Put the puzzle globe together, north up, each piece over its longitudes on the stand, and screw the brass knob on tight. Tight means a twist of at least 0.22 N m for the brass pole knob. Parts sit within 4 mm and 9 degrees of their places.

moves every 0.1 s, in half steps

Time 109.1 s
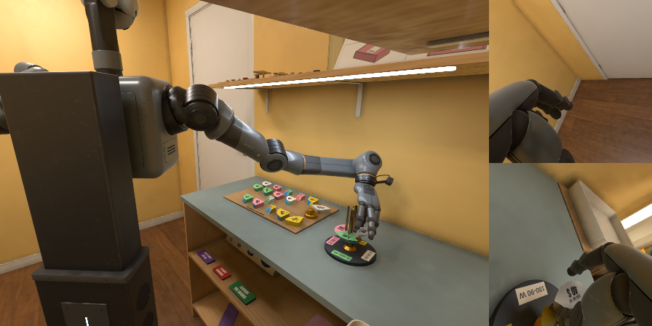C514 R592597428475597497482492402075t517535624i529601625m506653601r484589621e520541448 L307518512501600500494500400096t517513622i529394623m506393625r482393621e285512411

R501500497500506500500
R501500497500506500500
R501498497500508500500
R501498497500508500500
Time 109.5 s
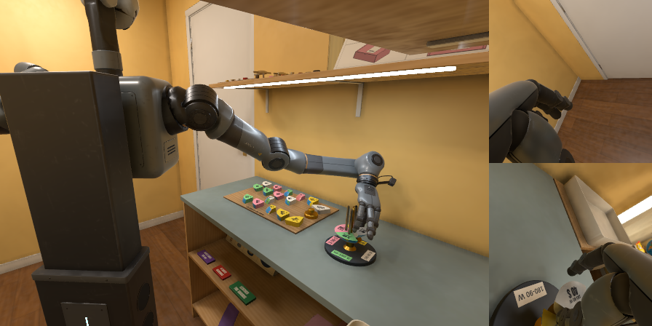C514 R592597427475597498476492403075t517535624i529601625m506653601r484589621e522540447 L307518512501600500494500400096t517513622i529394623m506393625r482393621e285512411

R501500497500508500500t500501499
R499500498500508500500
R501500497500508500500
R502500499500508500500t500501499
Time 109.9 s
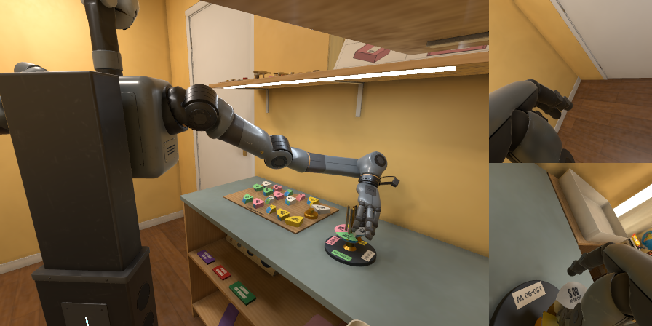C514 R592597427474597500471492405075t517536623i529601625m506653601r484589621e524538446 L307518512501600500494500400096t517513622i529394623m506393625r482393621e285512411

R501500497500508500500t500501500
R501500497500508500500
R499500498500506500500t500501501
R499500498500504500500
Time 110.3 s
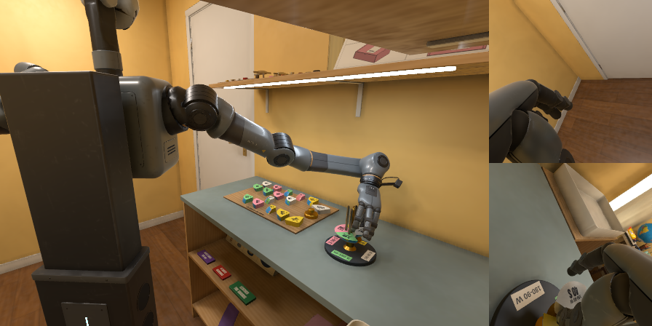C514 R592597427475597501466492406075t516535624i529601625m506653601r484589621e525536444 L307518512501600500494500400096t517513622i529394623m506393625r482393621e285512411

Rt501503500
Rt502504499
Rt502505498
Rt502504498
Rt501502498
